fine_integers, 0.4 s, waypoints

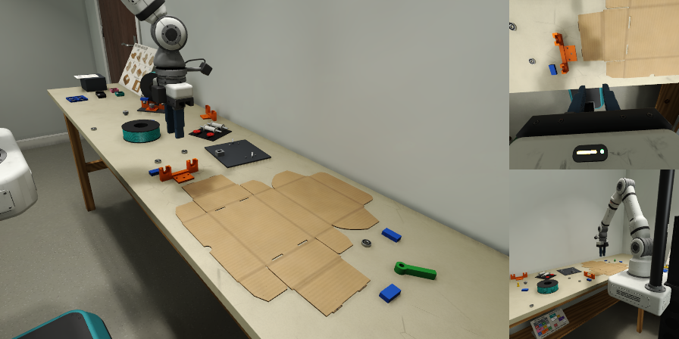R 475 -147 1012, 0 0 -100, -1 -100 0, 31. Base. Camera 130 -820 1294, 60 65 -46, 75 -66 5
47519,-14658,101172,31409,-215,-44,3102,0,0,0

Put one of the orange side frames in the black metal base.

53262,-4286,90122,31441,-447,21,3002,2,0,0
